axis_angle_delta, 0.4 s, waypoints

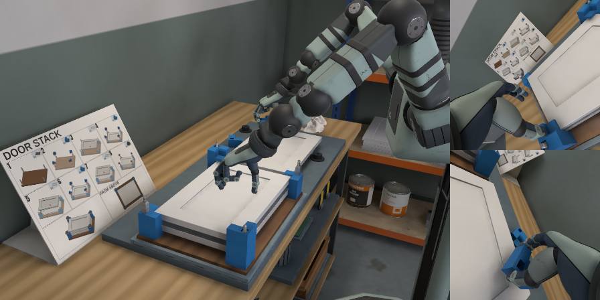R 512 -339 119, 2 -1 -100, 97 23 1, 46, tips 13 9 104, 20 68 105, 5 68 105, -8 36 47. L 509 374 217, 0 0 -100, -99 11 0, 63, tips 12 -1 105, 20 -76 105, 5 -77 106, -8 -33 55. Base. Camera 381 1291 716, 16 -90 -41, -98 -19 3

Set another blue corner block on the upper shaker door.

right position: -3.0 10.6 2.0; rotation: 0.02 0.00 1.00 16.0; gripper: 3.2; thumb: 0.2 2.4 -0.5; index: -0.1 -1.2 -0.2; middle: 0.0 -1.2 -0.3; ring: 0.0 0.0 0.0
left position: 0.0 -0.1 0.0; rotation: -0.80 -0.07 -0.60 0.2; gripper: 6.3; thumb: 0.0 0.0 0.0; index: 0.0 0.0 0.0; middle: 0.0 0.0 0.0; ring: 0.0 0.0 0.0
base: 0.0 0.0 0.0
